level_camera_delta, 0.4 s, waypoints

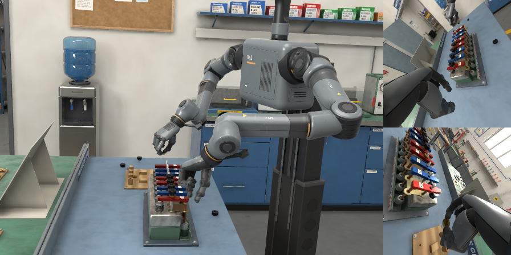R -98 555 1843, -24 96 14, -65 -5 -76, 6, tips 16 29 108, 25 60 108, 6 44 67, -13 41 60. L 30 503 1263, -13 98 -11, 66 0 -75, 13, tips 16 -26 123, 25 -67 125, 6 -43 74, -13 -40 67. Base. Camera 719, 1 23 97, 100 -5 0

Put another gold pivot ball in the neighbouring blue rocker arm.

R510462439500517501494t501503499i500497500m500500501r500500501 L500500500500500500501t500500500i500500500m500500500r500500500 B500500500
